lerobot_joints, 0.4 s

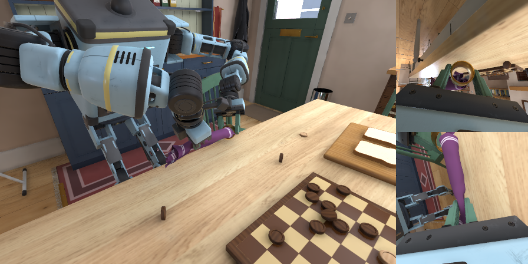R joints 125 22 -107 79 -52 69 -32, 521 -37 85, -30 39 -87, 92 -12 -38, 14. L joints 103 62 -99 122 -135 23 12, 502 154 43, 50 -63 -60, 86 45 25, 50. Torso joints 361. Base. Camera 882 -373 388, -63 61 -48, 70 71 -1
{"right_j1.pos": 124.9, "right_j2.pos": 21.6, "right_j3.pos": -107.2, "right_j4.pos": 79.0, "right_j5.pos": -52.3, "right_j6.pos": 68.8, "right_j7.pos": -32.2, "right_grip.pos": 13, "left_j1.pos": 102.7, "left_j2.pos": 62.3, "left_j3.pos": -99.0, "left_j4.pos": 122.2, "left_j5.pos": -135.3, "left_j6.pos": 23.4, "left_j7.pos": 12.1, "left_grip.pos": 45, "t1.pos": 361.0, "forward.pos": 0.0, "left.pos": 0.0, "turn_left.pos": 0.0}

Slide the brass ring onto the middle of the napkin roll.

{"right_j1.pos": 124.9, "right_j2.pos": 21.7, "right_j3.pos": -107.2, "right_j4.pos": 79.0, "right_j5.pos": -52.2, "right_j6.pos": 68.7, "right_j7.pos": -32.2, "right_grip.pos": 0, "left_j1.pos": 106.1, "left_j2.pos": 59.4, "left_j3.pos": -97.8, "left_j4.pos": 123.8, "left_j5.pos": -133.5, "left_j6.pos": 33.9, "left_j7.pos": 13.5, "left_grip.pos": 37, "t1.pos": 361.0, "forward.pos": 0.1, "left.pos": -0.1, "turn_left.pos": 0.0}
